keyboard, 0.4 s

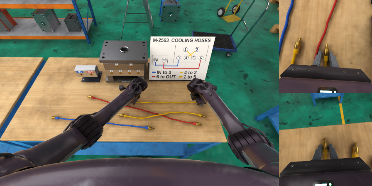R 411 733 417, 52 86 0, 0 0 -100, 23. L -83 733 420, -42 91 1, 2 0 100, 25. Base. Head 0 56. Camera 1568, 0 83 56, 100 0 0

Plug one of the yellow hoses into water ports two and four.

R> a1 r3 x23 L> d2 r6 x25
